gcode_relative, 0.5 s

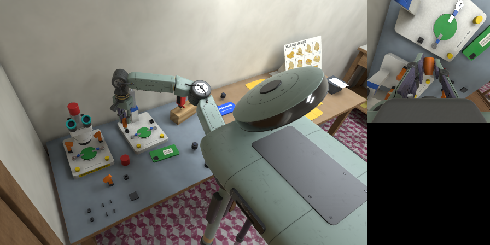R 752 241 162, 0 0 -100, -83 -55 0, 22. Base. Camera -162 492 1036, 60 -40 -69, -50 -86 6

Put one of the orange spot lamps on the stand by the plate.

G91 G1 X30.9 Y-14.7 Z-17.7 A-0.1 B-0.3 C-20.2 S0.2
